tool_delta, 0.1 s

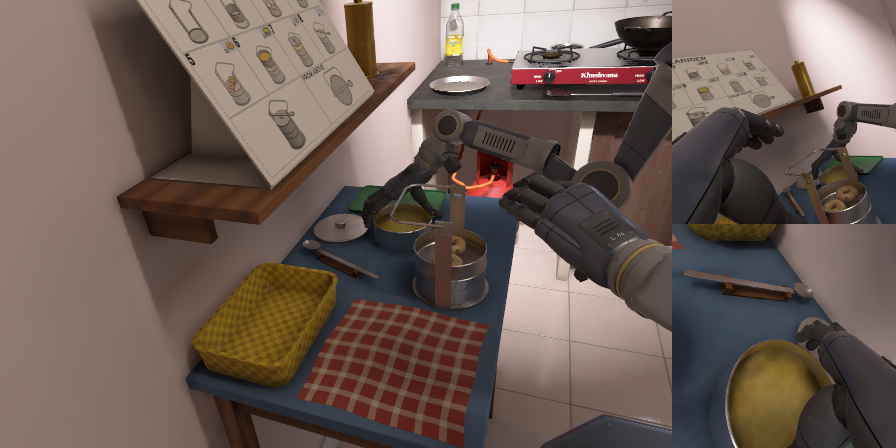R 95 550 931, 0 100 0, -100 0 -5, 96, tips 15 -35 108, 21 128 108, 4 128 110, -13 129 106, -30 124 85. L 231 318 491, -5 64 77, 40 72 -57, 96, tips 15 12 123, 21 -106 124, 4 -106 125, -13 -107 122, -28 -104 102. Base. Camera 590, -5 50 87, 99 10 0

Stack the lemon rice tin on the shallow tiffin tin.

R500500500t500512510i500490508m500489509r500490508l502491509 L500500500500500500500 B500500500
